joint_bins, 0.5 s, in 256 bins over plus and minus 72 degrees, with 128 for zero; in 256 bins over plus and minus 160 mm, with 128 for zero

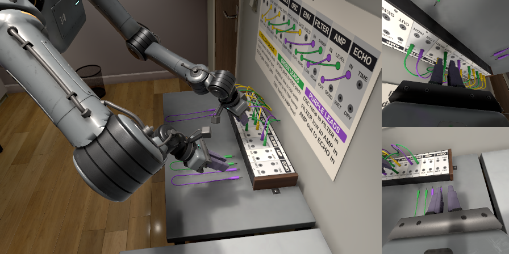R joints 55 43 -126 107 43 -56 -106, 446 -171 119, 78 8 -62, 11 -99 0, 16. L joints 29 4 -57 72 16 -82 68, 556 39 116, 41 24 -88, -50 87 1, 16. Torso joints 669. Base. Camera 337 -733 729, 3 78 -63, 100 -8 -5

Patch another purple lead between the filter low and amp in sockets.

128 128 128 128 128 128 128 43 123 137 137 158 119 118 111 44 128 128 128 128
